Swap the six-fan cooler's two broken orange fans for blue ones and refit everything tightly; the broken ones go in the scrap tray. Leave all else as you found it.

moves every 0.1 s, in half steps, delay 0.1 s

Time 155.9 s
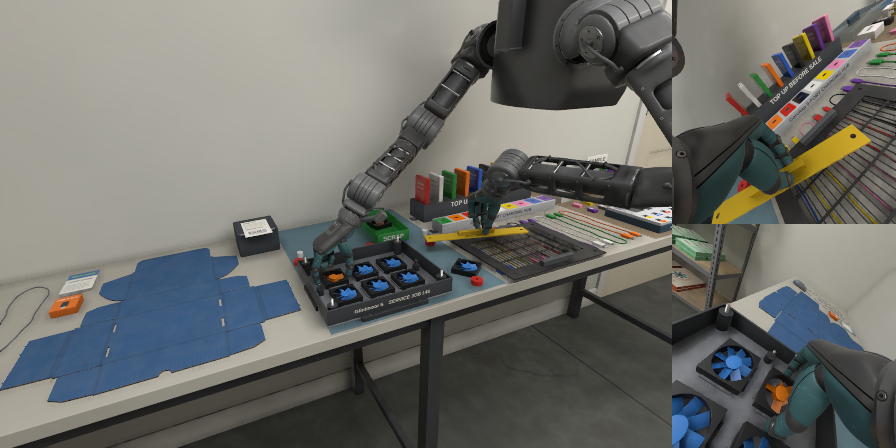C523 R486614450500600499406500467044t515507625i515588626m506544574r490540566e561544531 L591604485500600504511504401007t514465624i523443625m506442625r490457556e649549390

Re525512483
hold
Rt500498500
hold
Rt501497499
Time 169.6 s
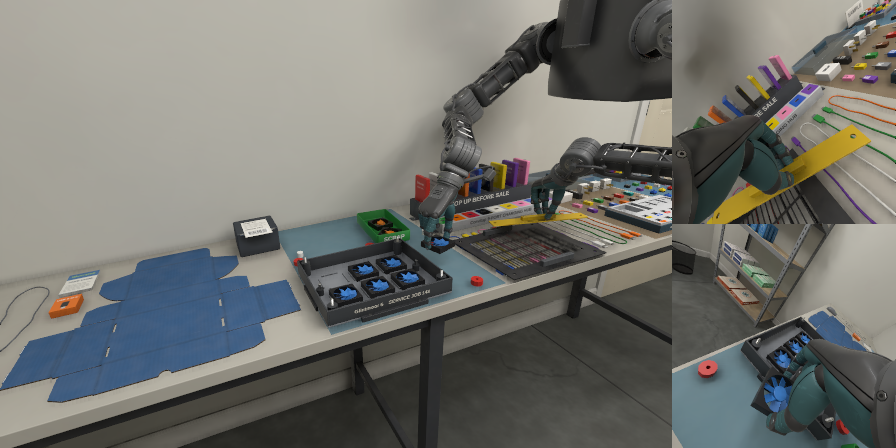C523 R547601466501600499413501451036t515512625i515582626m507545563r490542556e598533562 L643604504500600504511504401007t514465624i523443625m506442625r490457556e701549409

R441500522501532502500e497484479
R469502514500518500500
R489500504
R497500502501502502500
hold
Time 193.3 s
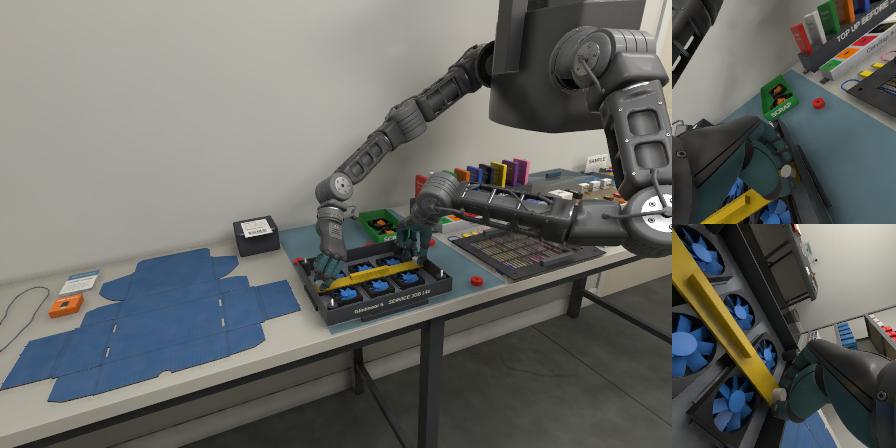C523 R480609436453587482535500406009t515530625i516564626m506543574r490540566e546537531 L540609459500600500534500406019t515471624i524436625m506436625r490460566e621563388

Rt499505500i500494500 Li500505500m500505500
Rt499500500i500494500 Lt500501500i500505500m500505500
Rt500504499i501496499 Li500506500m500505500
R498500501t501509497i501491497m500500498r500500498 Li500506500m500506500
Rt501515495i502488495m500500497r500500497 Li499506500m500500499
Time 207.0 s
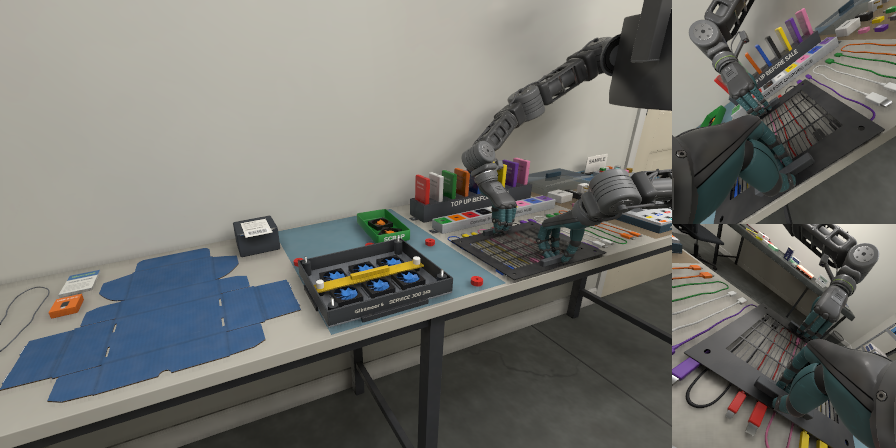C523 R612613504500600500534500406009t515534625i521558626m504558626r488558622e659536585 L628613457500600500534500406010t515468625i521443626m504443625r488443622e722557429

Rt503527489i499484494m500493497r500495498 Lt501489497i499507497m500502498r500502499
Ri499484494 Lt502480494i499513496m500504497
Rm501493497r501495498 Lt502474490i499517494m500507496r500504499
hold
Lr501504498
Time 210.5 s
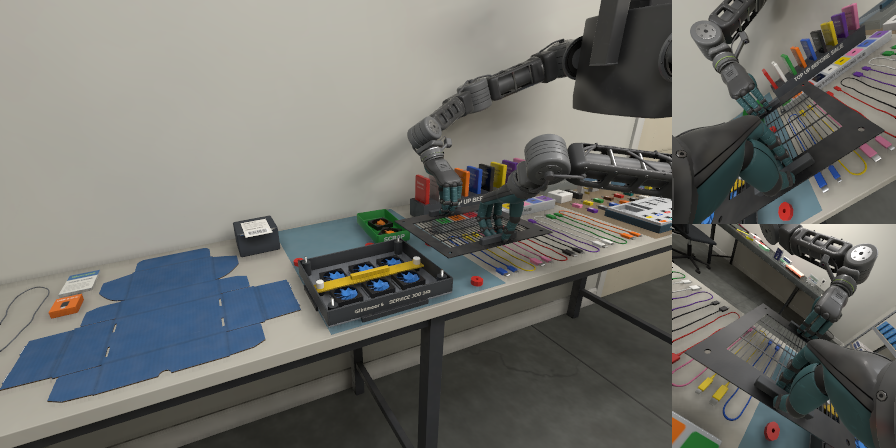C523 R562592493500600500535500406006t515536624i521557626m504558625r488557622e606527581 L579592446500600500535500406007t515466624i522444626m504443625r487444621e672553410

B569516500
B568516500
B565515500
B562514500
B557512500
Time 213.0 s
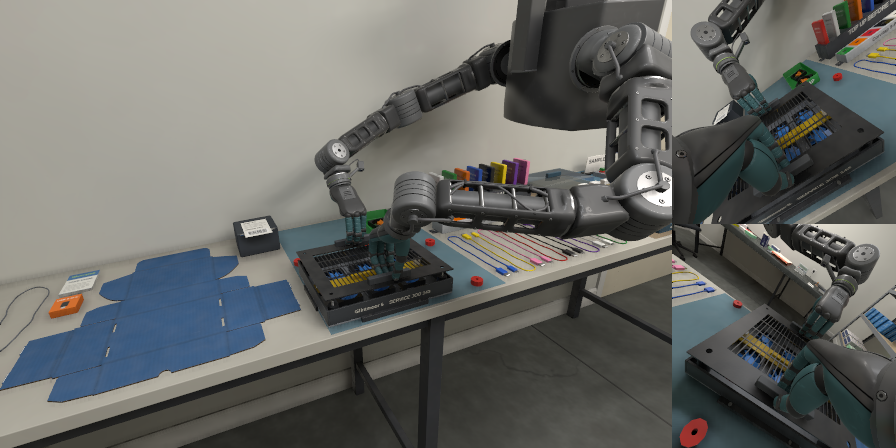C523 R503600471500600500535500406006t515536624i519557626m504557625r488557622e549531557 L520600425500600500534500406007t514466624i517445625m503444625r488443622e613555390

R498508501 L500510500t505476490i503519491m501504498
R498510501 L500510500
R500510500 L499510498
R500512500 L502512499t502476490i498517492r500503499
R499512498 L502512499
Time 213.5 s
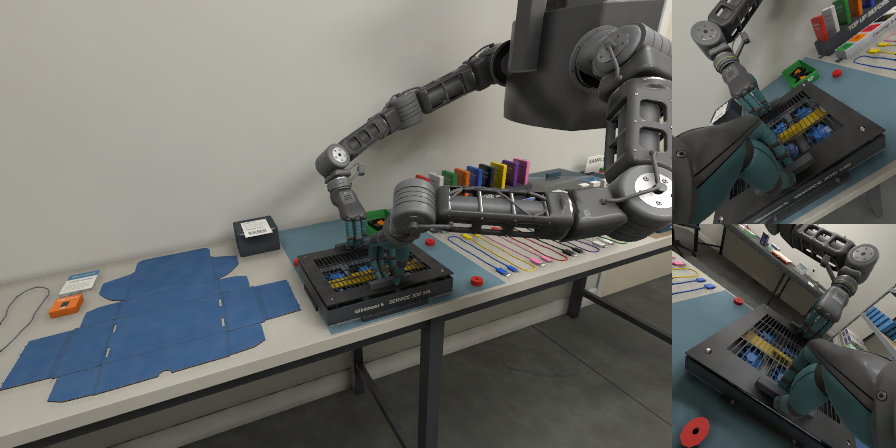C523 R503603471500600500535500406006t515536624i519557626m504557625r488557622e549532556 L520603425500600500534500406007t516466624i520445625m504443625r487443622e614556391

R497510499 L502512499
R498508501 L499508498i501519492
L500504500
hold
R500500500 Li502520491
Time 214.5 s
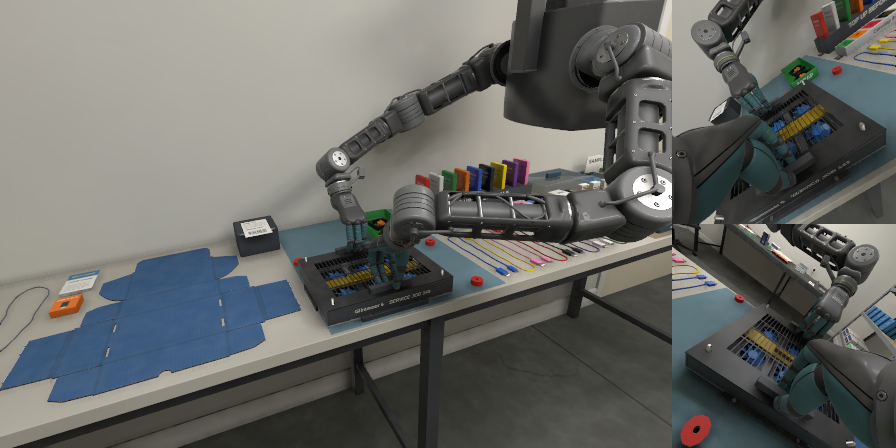C523 R503604471500600500535500406006t514536624i519557626m504557625r488557622e551535555 L520605425500600500535500406007t516465624i524444626m504443626r487443622e614556391

R502502499e515530494 Lt502477491i496517492
Re517530493
Re517530490 Li498518492
Re518528487
Re519526485
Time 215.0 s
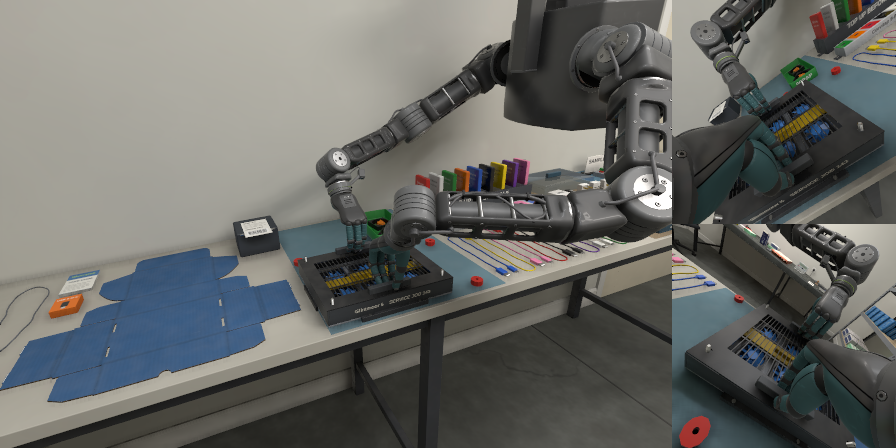C523 R503604471500600500535500406006t514536624i519557626m504557625r488557622e555543553 L520605425500600500534500406007t514466624i522445626m504443626r487443622e614556391

R503502501e518528483
Re520526479
Re521522476
R502502499500500500500e520518475
R502504499e516516479
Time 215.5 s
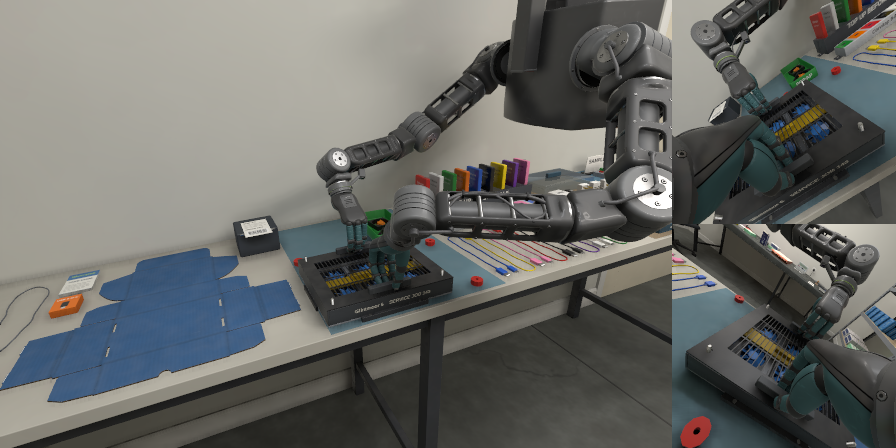C523 R503604471500600500534500406006t514535624i519556626m504557625r488557622e561549547 L520605425500600500534500406007t514466624i522445626m504443626r487443622e614556391

Ri501484493m500495498
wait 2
Rt502518494i500489496m500497499r500496498 Lt503483495i498513495m500503499r500503499
Rt500505499i500497499m500499500r500499500 Lt501495499i499504499m500501500r500501500
Rt500499500i499501500m500501500r500501500 Lt500501500i500499500m500499500r500499500
Rt500497500i499503500m500504500r500504500 Lt500503500i501497500m500496500r500496500
Rt500495500i499506500m500506500r500507500 Lt500505499i501494499m500493499r500493500
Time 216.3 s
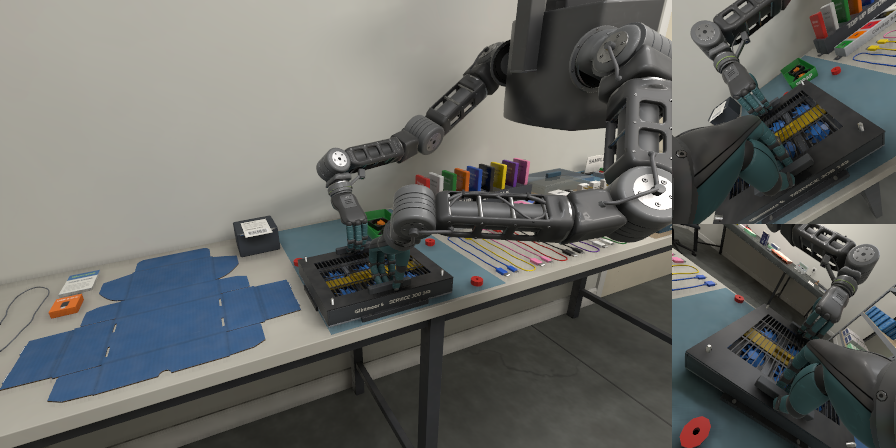C523 R503604471499600500534500406009t514533625i520558626m504558625r488558622e562550546 L520605425500600500534500406010t514467624i522443626m504442626r487442622e614556391

Rt500483499i500520499m500517500r500515499 Lt500518499i500480499m500482499r500485500
Rt501473498i500529498m500520500r500518500 Lt501520500i499476499m500481499r501481500
Rt501479499i501529498 Lt501514501i499483500m500484500r501484500
Rt500492500i501520498m500510501r500510500 Lt500506500
Rt500501501i501501501m500507501 Lt500501500m500497500
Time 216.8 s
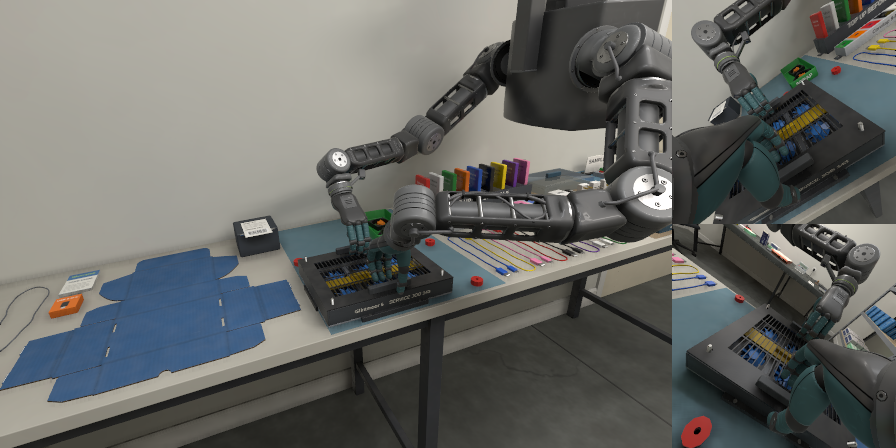C523 R503604471500600500534500406059t515509624i520588624m504578624r488578622e562550546 L520605425500600500534500406053t515487624i521419625m504420625r488420622e614556391

Rt500503501i501492502m501506501
Ri500490502m501506501
Rt500501500
Ri500497500e491494505
R500496500i500498500m500502501 L501494502
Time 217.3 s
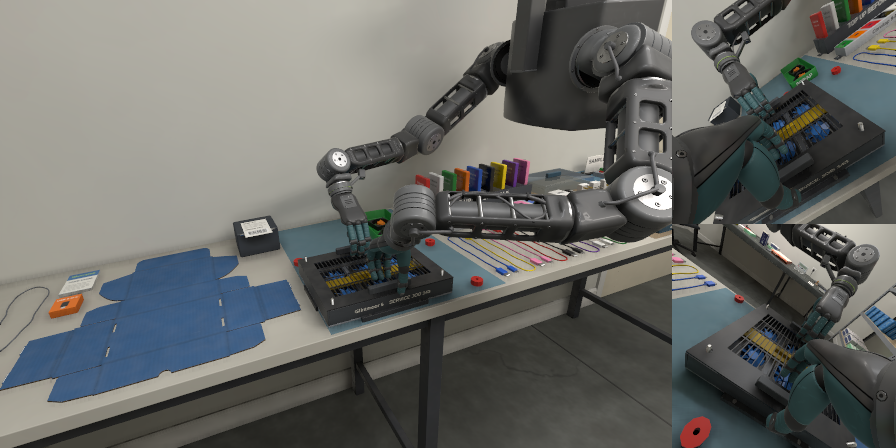C523 R503604471500600500534500406056t515512625i521582625m505583625r488582622e562549547 L520605425500600500534500406054t515488624i521419625m504418625r488419622e614556391

R497472502502504499500i500498500e484490521 L501470506
R490450503500512500500i500499500m499499500e477488536 L502448515500494500500
R476450507500526500500m499497499e481490543 L502448543500482500500
R469466511500540500500i500501500m500497499 L508464574500470500500
R467486515500548500500m500498500 L514486596500462500500
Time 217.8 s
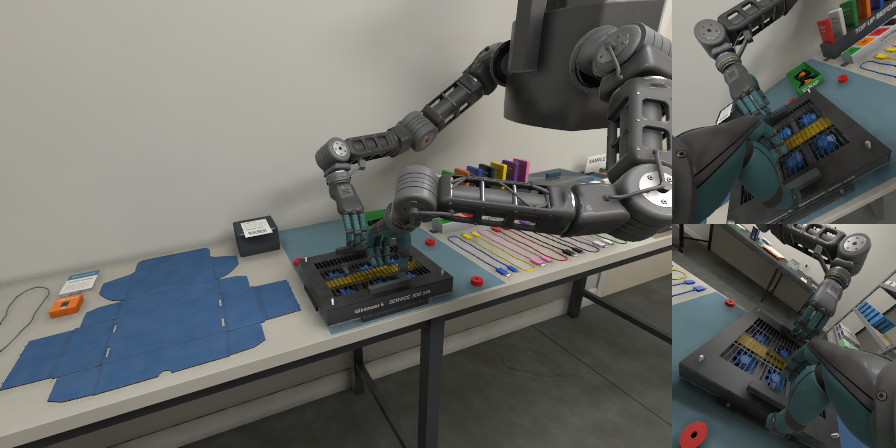C523 R500596472500600500521500402055t515512625i521581625m504583625r488582622e558548555 L520595431500600500542500409054t515488624i521419625m504418625r488419622e615556390

R465502516500550500500 L513502603500460500500
R461510516500552500500m500499500 L512508604500458500500
R459514517500552500500 L510508605501458502500
R462516515498552501500 L512508604501458502500
R462518515501552502500 L513508603500458500500
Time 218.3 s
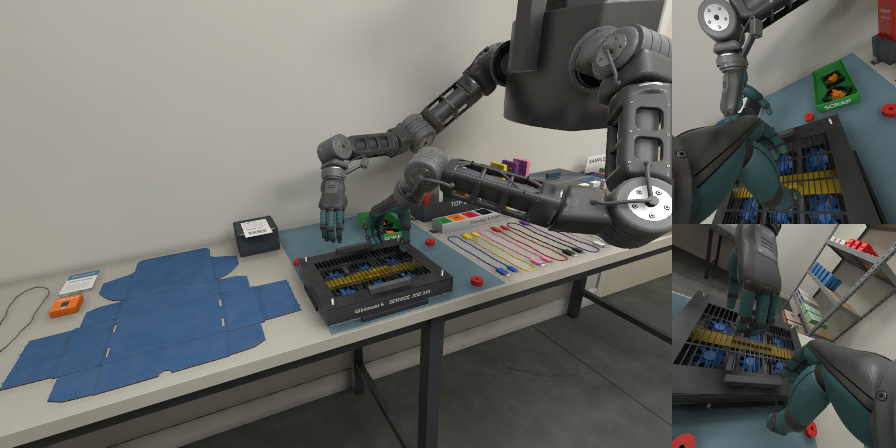C523 R490597476500600500475500403054t515512625i521581625m504581625r488582622e560552560 L524596458500600500573500431054t515488624i521419625m504418625r488419622e617565399

R462518515501552502500 L512508604500458500500
R461518513500552500500 L511508602500458500500e494548589
R462522515500552500500 L511508602500458500500
R465526516501548502500 L511510602500460500500
R475532510501534502500 L510516593499462503500
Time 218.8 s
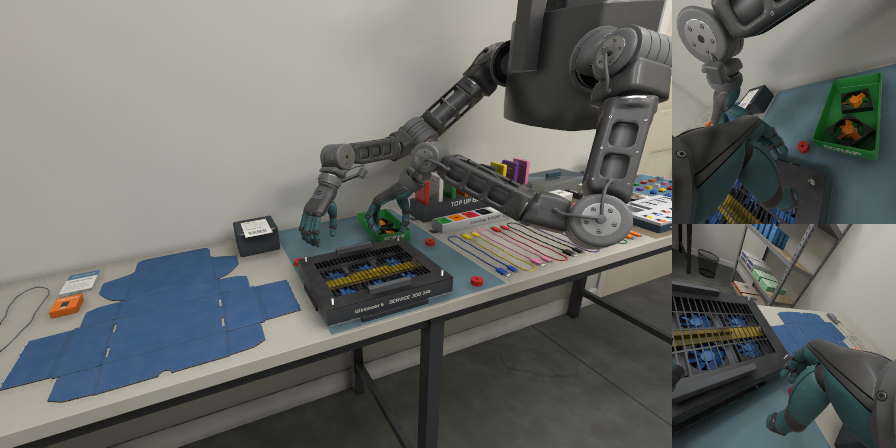C523 R479603481500600500430500429054t515512625i521581625m504581625r488582622e562554559 L528598489501600500594499467054t515488624i521419625m504418625r488419622e615576422

R489532504498518501500 L509522580499466503500e491514568
R497520502500508500500 L506532550500480500500e486500527
L500534521500492500500e492498502
R498498497 L498522501
hold
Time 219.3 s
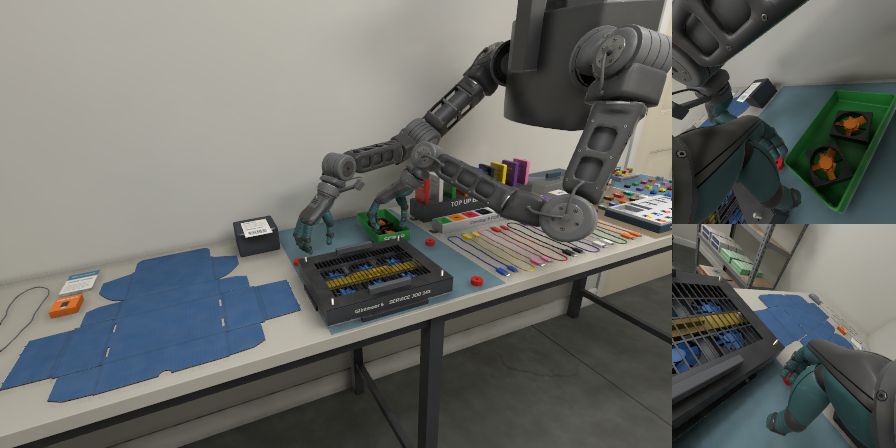C523 R477607481500600500424500435054t515512625i521581625m504581625r488582622e562554557 L529604501500600500599500483054t515488624i521419625m504418625r488419622e614578431

hold
hold
B501500500
B510502500
B525505500
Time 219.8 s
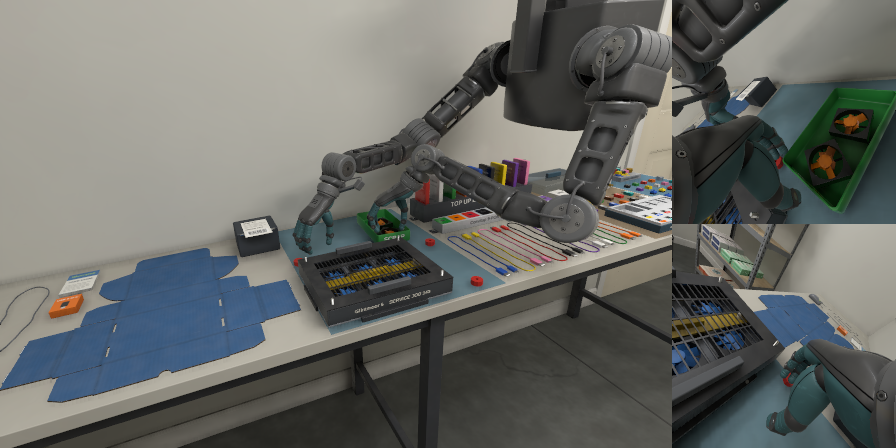C523 R477608481501600500424501435054t515512625i521581625m504581625r488582622e561554557 L528605500500600500599500483054t515488624i521419625m504418625r488419622e613578430

B536508500
B537509500
B527506500
R508506502500500500500
hold
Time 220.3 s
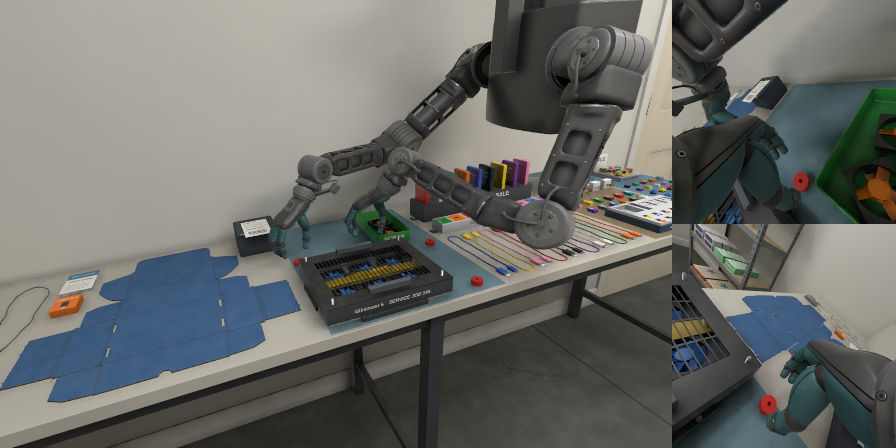C523 R460607476500600500424500435054t515512625i521581625m504581625r488582622e547554552 L512604495500600500599500483054t515488624i521419625m504418625r488419622e598578425

hold
hold
hold
hold
hold
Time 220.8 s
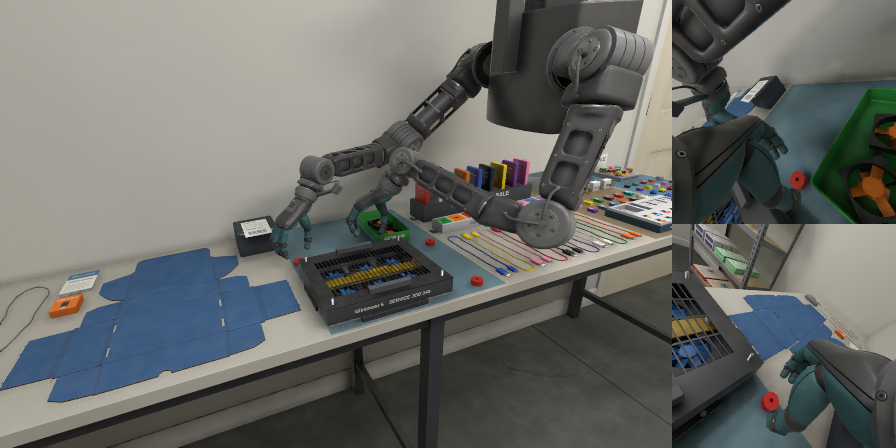C523 R462607476500600500424500435054t515512625i521581625m504581625r488582622e548554552 L514605495500600500599500483054t515488624i521419625m504418625r488419622e599578425

hold
hold
R500514500t500505500i500495500m500495500r500495500 L497524499t500494500i500505500m500505500r500505500
R502528499 L496546498
R503536498i500495500m500495500r500495500 L500552496i500505500m500505500r500505500
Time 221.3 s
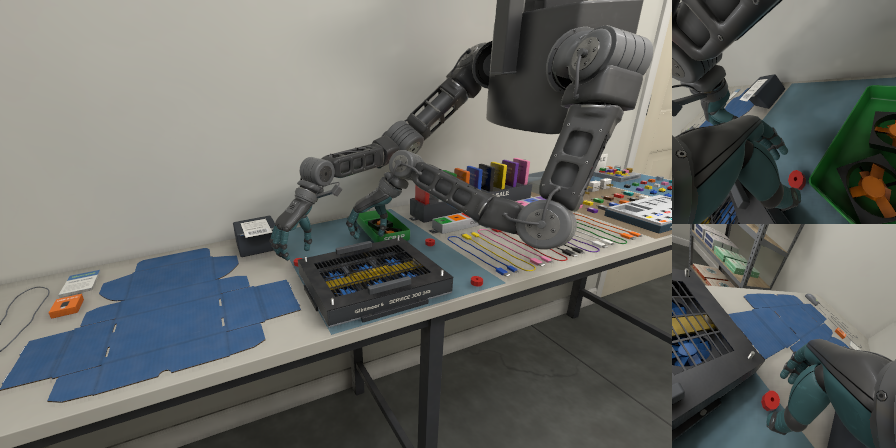C523 R462610476500600500424500435047t515515625i521578625m504578625r488578622e548555551 L513610495500600500599500483046t515484624i521422625m504422625r488422622e600578425

R501532497t500504500i500495500m500495500r500495500 L499540498t500496500i500505500m500505500r500506500
R500522500t500504500i500495500m500495500r500495500 L500526500t500496500i500505500m500505500r500506500
R500512500t500504500i500495500m500495500r500495500 L500514500i500505500m500505500r500506499
Rt500504500i500495500m500495500r500495500 L500506500t500496500i500505500m500505500r500506500
Rt500504500i500495500m500495500r500495500 L500502500t500496500i500505500m500505500r499505500
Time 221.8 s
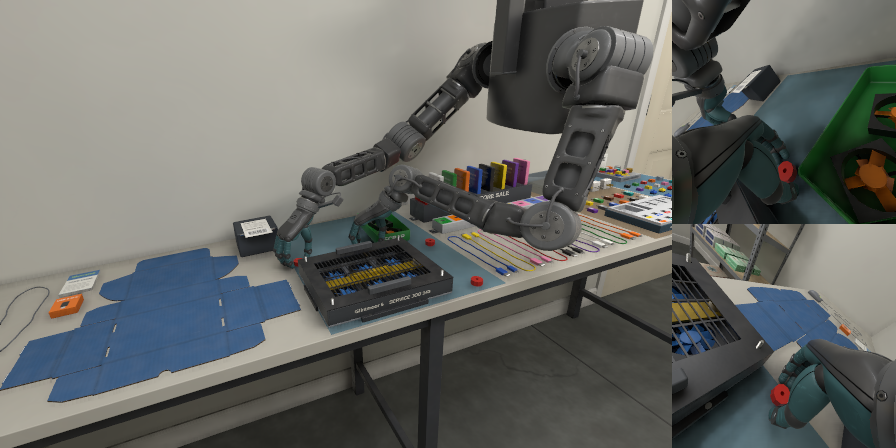C523 R462615476500600500424500435033t515521625i521570625m504569625r488570622e549555550 L513616495500600500599500483032t515478624i521431625m504430625r488432622e601579425

Rt500505500i500495500m500495500r500495500 Lt500496500i500505500m500505500r499505500
Rt500505500i500495500m500495500r500495500 Lt500496500i500505500m500505500r500506500
Rt500505500i500495500m500495500r500495500 Lt500496500i500505500m500505500r500506500
R500496500t499505500i500495500m500495500r500495500 L500496500t500495500i500505500m500505500r500506500
R500478500t499500500i500499500m500495500r500495500 L500472500t499500500i500501500m500505500r500506500
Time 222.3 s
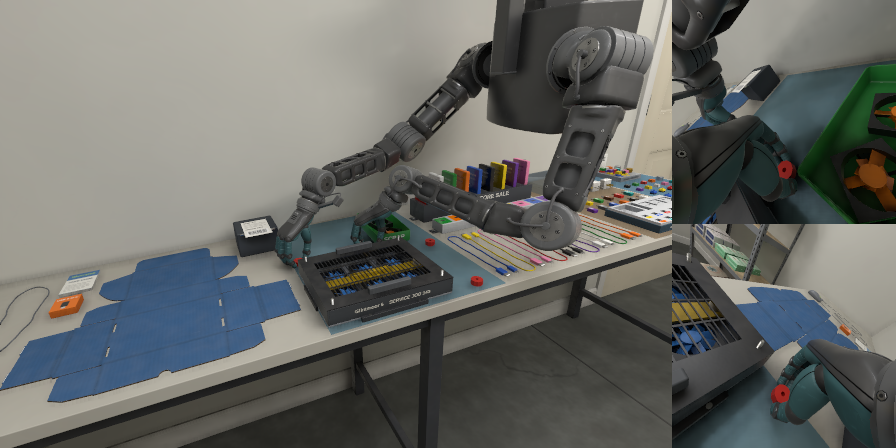C523 R462615476500600500424500435022t515526625i521564626m504563625r488563622e549555550 L513616495500600500599500483022t515474625i521436626m504437626r487440622e602579425

R499454498t500504499i500498499m500499500r500495500 L500444496t500496499i500502499m500501499r500502500
R501430490500506500500t501510498i500496499m500499499 L499424478500498500500t500491498i499504499m500501499
R506420478500516500500t501513497i500494499 L497420455500496500500t501486496i499506498
R515426459500528500500t501511497i500494498m500497498e494488485 L499440427500494500500t501488497m500503499
R522438446500536500500i499492498m500495499r500498500e488478475 L499466406499492498500t501489497i500508497m500505498r500501500
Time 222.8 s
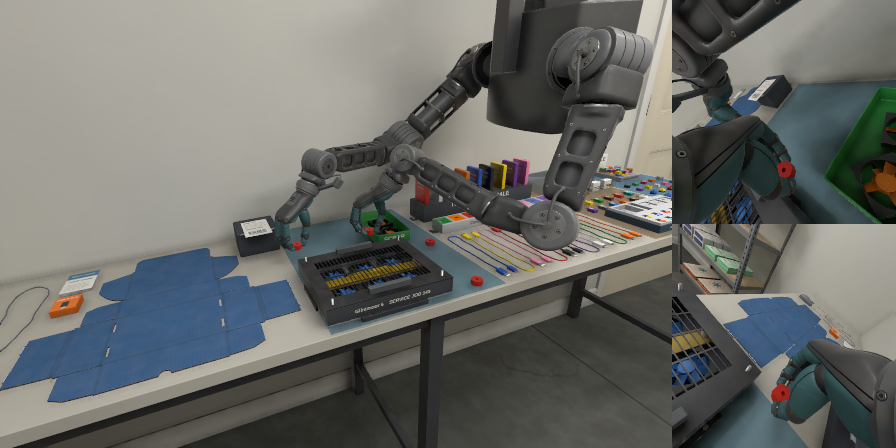C523 R465597470500600500415500447020t515528624i522564626m504563625r488558622e547553550 L513598483500600500599500486020t515471624i521437625m504436626r487442622e600577420

R524454442500540500500t501510497m500495498e485470470 L496482394499490498500i500509498
R520468447500538500500t501512497i499491498m500495498e484466465 L492488394500490500500
R515480459500530500500t501514497e488470468 L487490397500490500500t501488497
R512490472500520500500i500491497e493478476 L483490399498490501500
R506500487e496488489 L475490401498490501500
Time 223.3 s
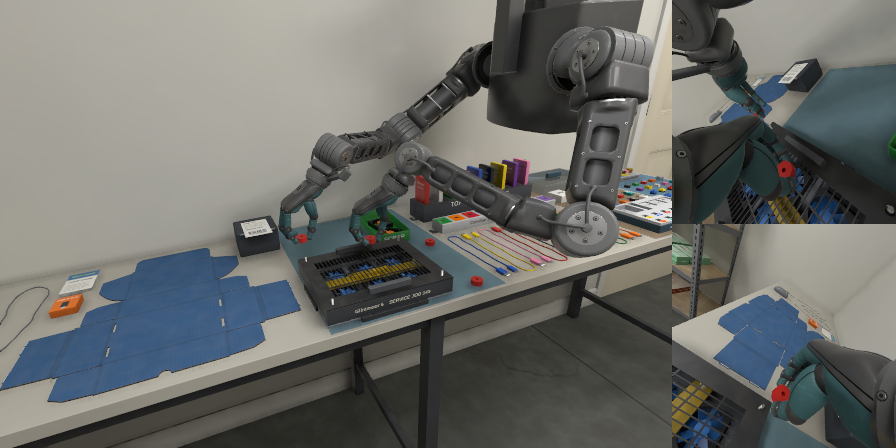C523 R469591459500600500404500471020t515528624i521563626m504562625r488556622e544546542 L510595458500600500600500495020t515472624i521437626m503437625r487443622e606573405

R502508496e495492499 L471492401500490500500t501487497m501505498
R500512500e495494503 L463490404500490500500
R498508501e495494503 L457490405500490500500
R498504501e497496502 L451490408498490501500
Re498500501 L448490410498490501500
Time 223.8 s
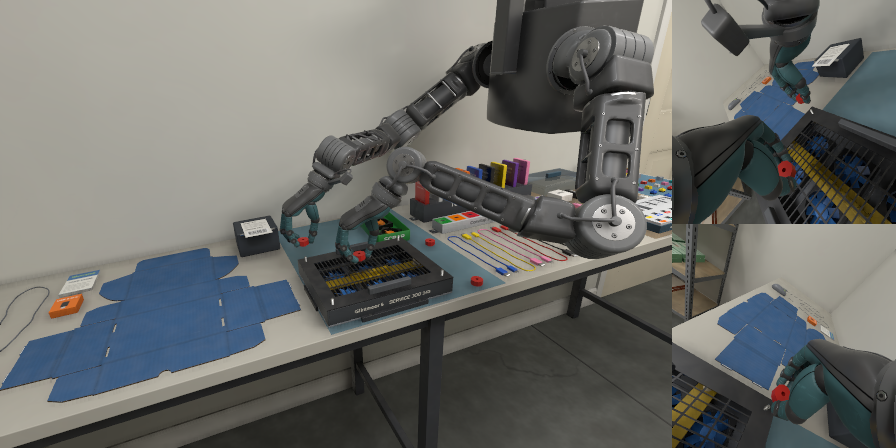C523 R469593459500600500404500472020t515528625i522563626m504562625r488556622e543544543 L500593433500600500600500504020t515472624i521437626m504437625r487443622e605567396

L446490411500490500500
L446490415500490500500
L456492435
L469496458498496501500
L485504478
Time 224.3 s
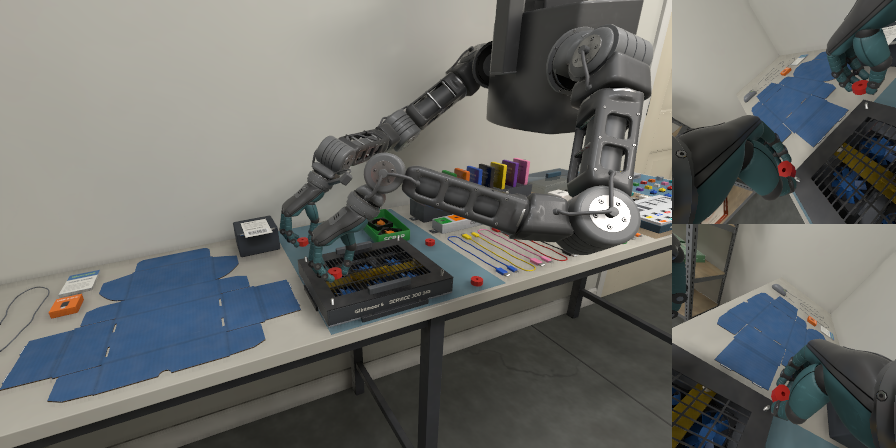C523 R469593459500600500404500472020t515528625i522563626m504562625r488556622e543545543 L487591413500600500599500511020t515472624i521437626m504437625r487443622e598563394

L496510493500498500500
L500512500
R500500500500502500500 L501510502
hold
Re493490504
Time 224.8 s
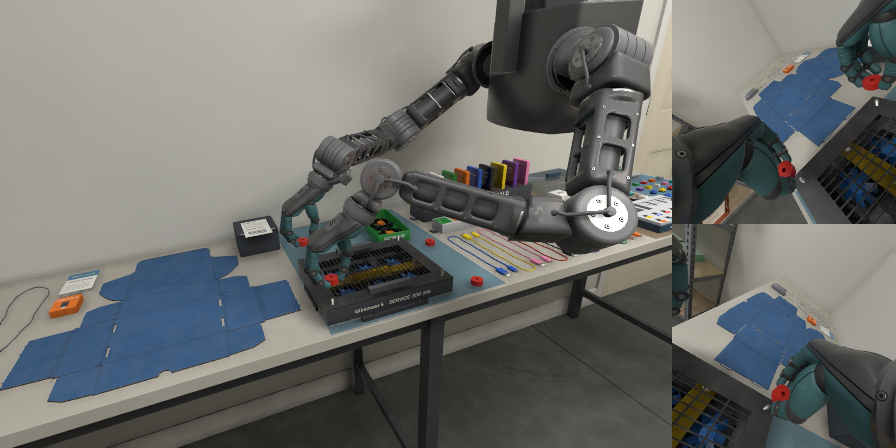C523 R469593459500600500404500472020t515528625i522563626m504562625r488556622e543545542 L487593413500600500599500511020t515472624i521437626m504437625r487443622e598563394

hold
Re491490505
hold
hold
hold
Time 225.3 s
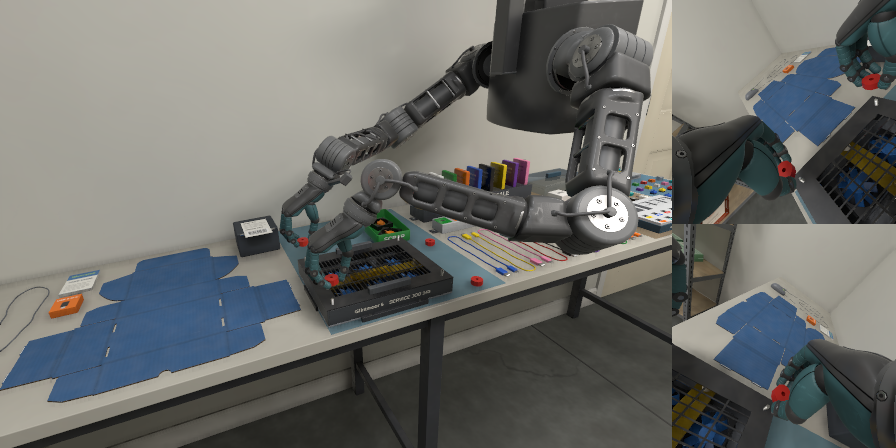C523 R469593459500600500404500472020t515528625i522563626m504562625r488556622e541543543 L487593413500600500599500511020t515472624i521437626m504437625r487443622e598563394

hold
R504512502e496496505 L497516502
R505524504e493494508 L495532503
R503528505e494494506 L498534504t502487497i499509497
R501524502e497496502 L501526502
R500518500e497494499 L500518500
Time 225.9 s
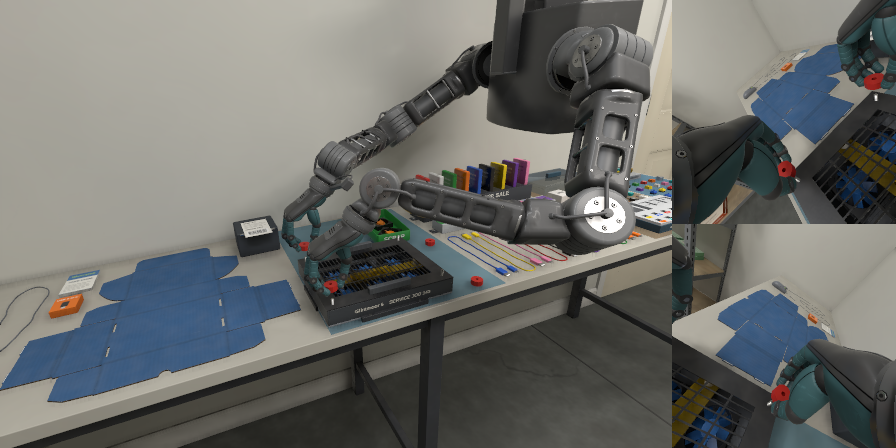C523 R470597459500600500404500472020t515528625i522563626m504562625r488556622e540542545 L487598413500600500599500511020t515472624i521438626m504437625r487443622e599564395

R500514500e497494499 L499514498
R498510501e496492500 L500510500
Re496492500 L500508500
R498502501 L500504500
R498504501e496492500 L499502498
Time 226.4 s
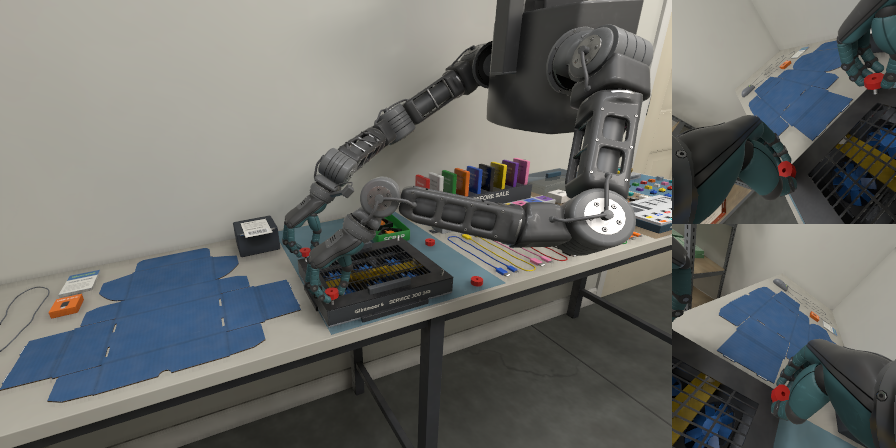C523 R470600459500600500404500472020t515528625i522563626m504562625r488556622e540540545 L487601413500600500599500511020t515472624i521438626m504437625r487443622e599565396

R500504500e494490501 L500504500
R502502499e494490501 L501504502
Re494490501
R500502500 L500502500
hold
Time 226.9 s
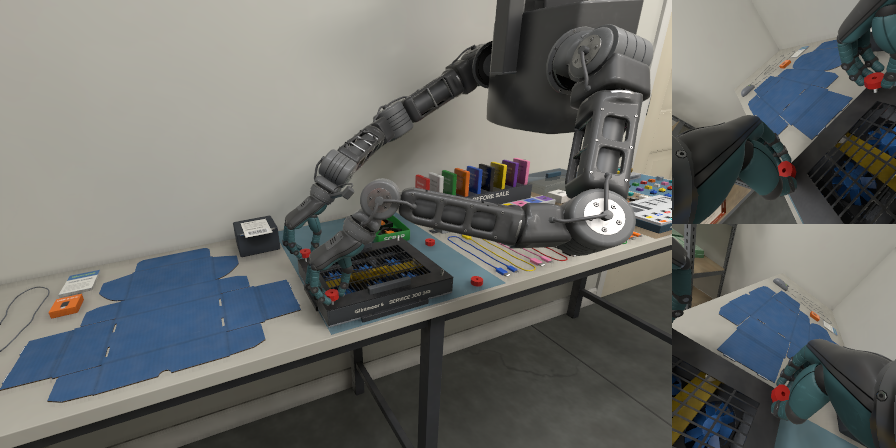C523 R470601459500600500404500472020t515528625i522563626m504562625r488556622e538537545 L487602413500600500599500511020t515472624i521438626m504437625r487443622e599565396

hold
hold
R501502497e497492499 L500502500
R499504498e495488499 L500504500
R500504500e495488499 L500506500
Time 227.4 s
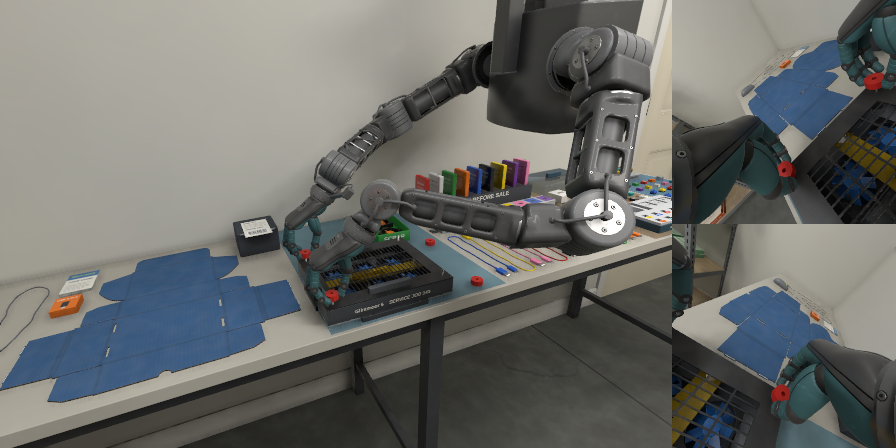C523 R470602459500600500404500472020t515528625i522563626m504562625r488556622e538536545 L487603413500600500599500511020t515472624i521438626m504437625r487443622e599565396

Re496492500
R500502500
hold
hold
L500500500
Rt502511497i499493498 Lt501490497i500506498m500503499
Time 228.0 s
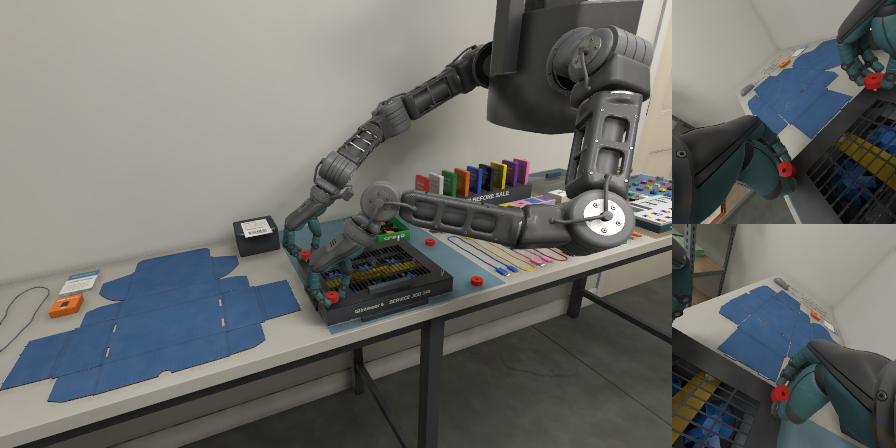C523 R470602459500600500404500472020t515528625i522563626m504562625r488556622e537535545 L487603413500600500599500511020t515472624i521438626m504437625r487443622e599565396

R500502500t501504499i500498499m500499499 L500502500t500497500i500502500m500501500
Rt500499500i500501500m500501500r500501500 L500504500t500501500i500499500m500499500r500499500
R500502500t499497500i500503500m500504500r500504500 Lt500503500i500497500m500497500r500496500
R506502494t500495500i500505500m500505500r500506500 L504500495t500505500i500495500m500495500r500494500
R530502464t500495500i500507500m500507500r500514500 L520500475t500505500i500492500m500494500r500489500
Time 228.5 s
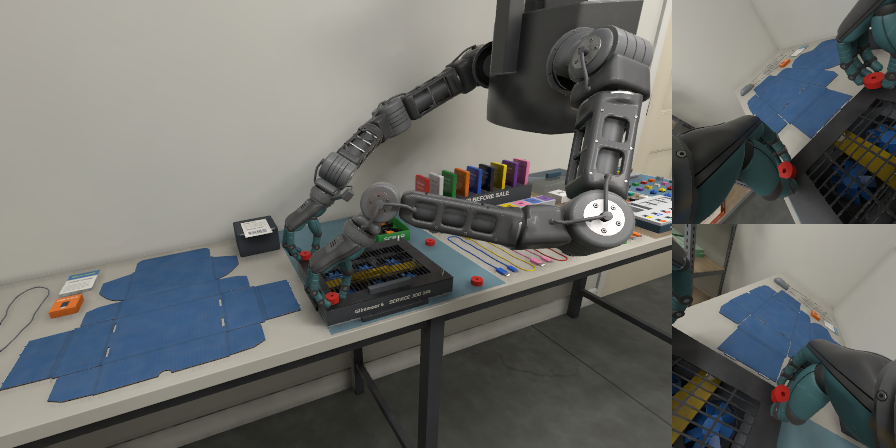C523 R470603459500600500404500472027t515524625i521566626m504566625r488560622e537535544 L487604413500600500599500511026t515476625i521434626m504434625r487440622e600565396

R550502443500498500500t500498500i500505500 L535500461t500502500i500495500r500489500
R535504480i500502500 L527502494
R505506536t500501500m501498500r501500499 L506502550t500499500e495506512
R483508582t500501500r501494499 L496504588i500504499
R473508589r500494499e485498569 L491504588t500499500i500508498
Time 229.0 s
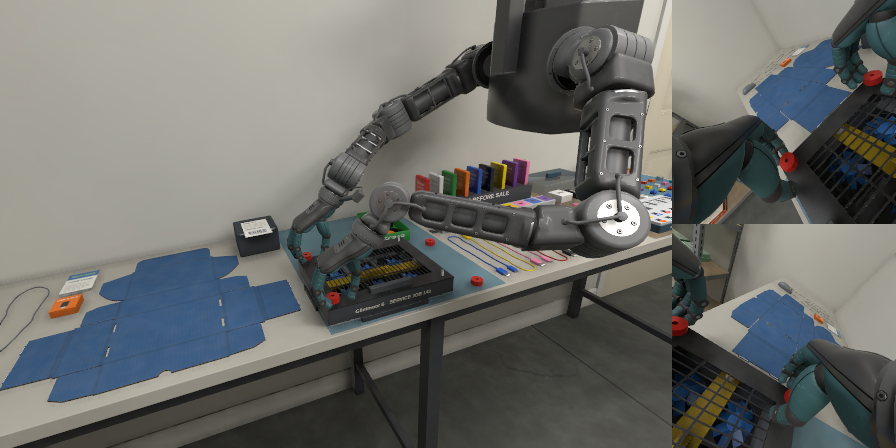C523 R473602461499600499404499471036t515523625i522574626m505573626r488572621e537537548 L490603418499600499599501512036t515477625i521429626m503425626r487427622e602566396

R457508550e492490514 L468506541i500504499
R441506497i498494499 L445506476i500501500m500503499r501505499
R467498436i499498500r500501500 L457496418i500499501m500501500
R512494410r500501500 L496494401
R562500427t502501500 L548502435
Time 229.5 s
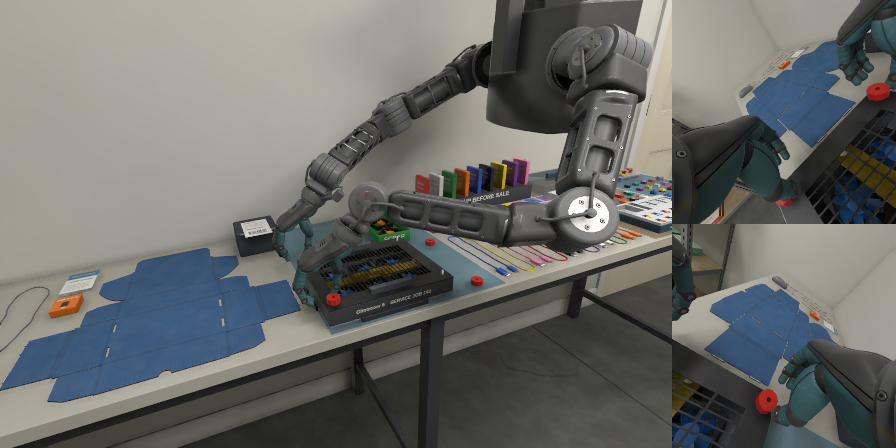C523 R466603458500600501404501472037t505518624i521570626m504570626r488571621e539534538 L482604412500600501599500511035t527480625i521430626m504430625r487429621e596564396

R585498446t511506500 L571504466t490497500
R547498501e488508546 L545498513t488495499
R498500561t501501500e479500568 L509500571t496498499
R473504597r500494499 L490504598t499499500
R471506593t499500500r499492499 L488506595i501507499
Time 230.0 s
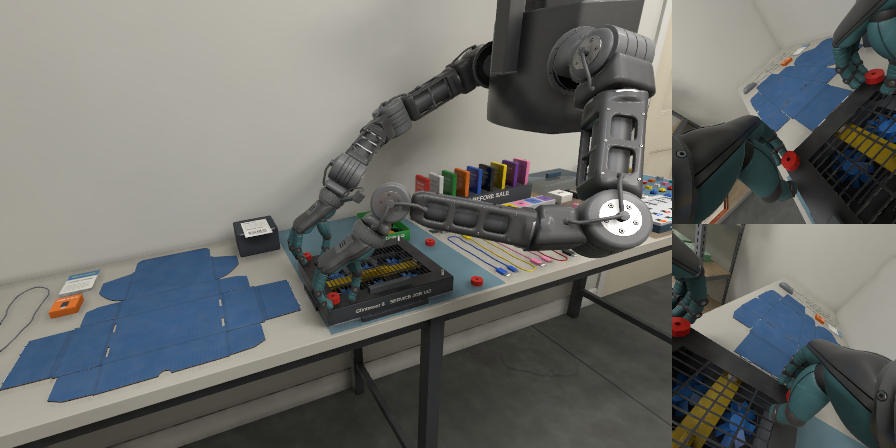C523 R473602459499600499404499471034t516523625i521570626m505575627r488572621e536536548 L490603416499600499599501512035t514476624i521427626m503425627r487429621e602566396

R457508550m499495498r500497500 L470506540
R441506497r500500501 L447506475
R466498437 L457496418
R512496412r500501500 L496494401
R565500428e513498458 L548502435
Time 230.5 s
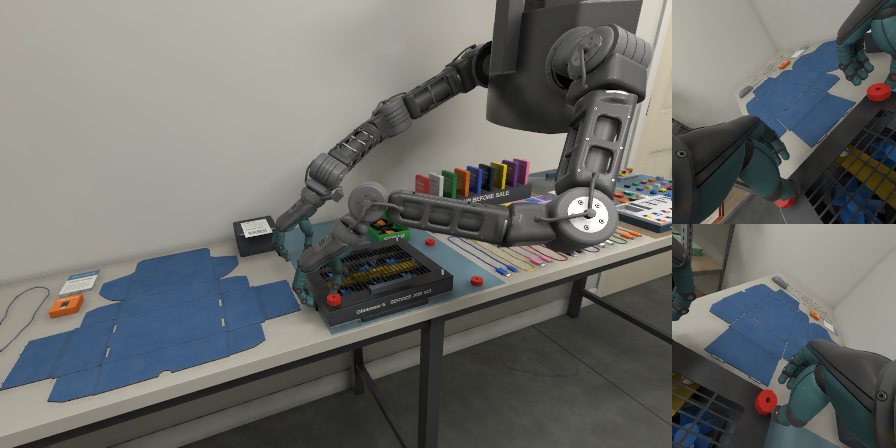C523 R465603458500600501404501472035t505520624i521570626m504570625r488570622e539534538 L482604412500600501599500511033t528478625i521430625m504430626r487429621e596564397

R586500445t512504501 L572504465
R549500497t507504500 L551500505t483499499
R503500554t501501500 L510500566t494499499
R475504597r500493499 L491504600t499500500
R469506594r499491498 L489506597
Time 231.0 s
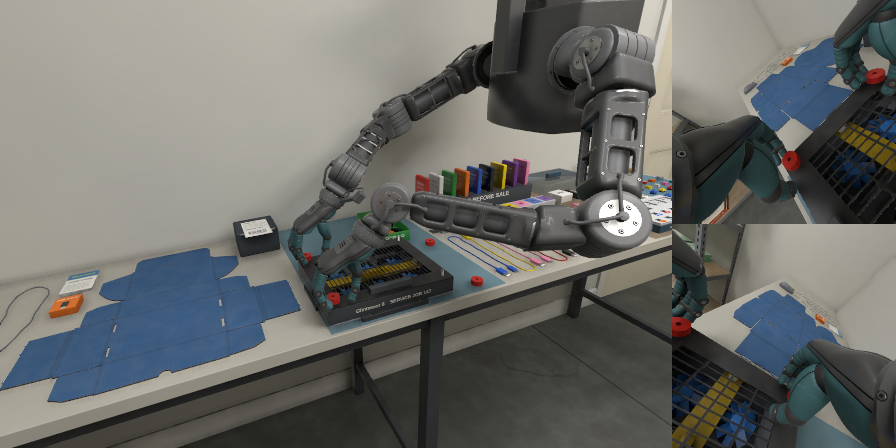C523 R473602459499600499404499471034t516523624i521570626m505576626r488573622e537536548 L490603416499600499599501512035t514477624i520427626m503425627r487429621e602566396

R456508551m499494499r500497499e492490514 L470506540
R442506496r500500501 L448506474t501500500
R466496437r500501501 L457498418
R512496412 L497496403
R565502428m500501500 L548502435
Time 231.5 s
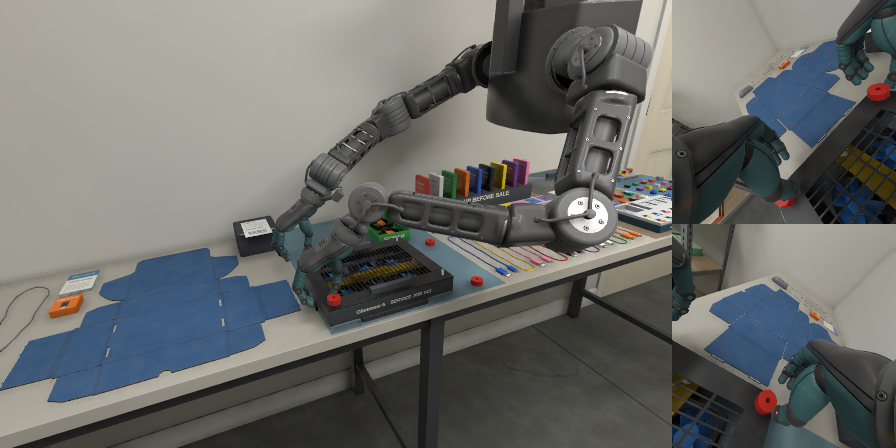C523 R467604457500600501404501472037t505518624i521570626m504570625r487570622e539534538 L483604411500600502599500511033t530478624i521430625m504430626r487429621e596564397

R588500444t512504500 L572502465t487498500
R549498497e487506545 L550500506t484497500
R503500556t501501500 L510500568
R474504598r500493498 L491504600t499500500
R471506593r499491498 L489506597t501500500
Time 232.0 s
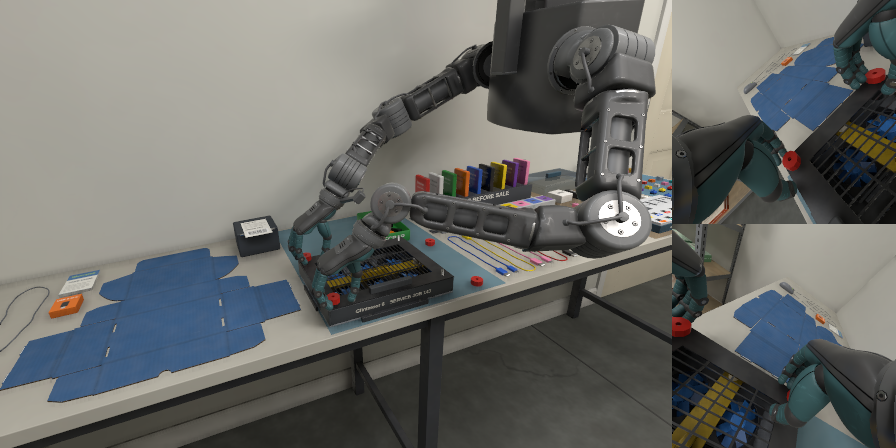C523 R473603459499600499404499471035t516523624i521571626m504575626r487572622e536536548 L490603416499600499599501512035t513476625i520428626m503426627r487429621e602567397

R457508550m500494499r500498499 L469508539
R442506496i500495499m500498500 L448506474t501500500
R464496438r500501501 L458496420
R512496412 L497494403
R565500428i500501500e514496457 L548502435e547488454
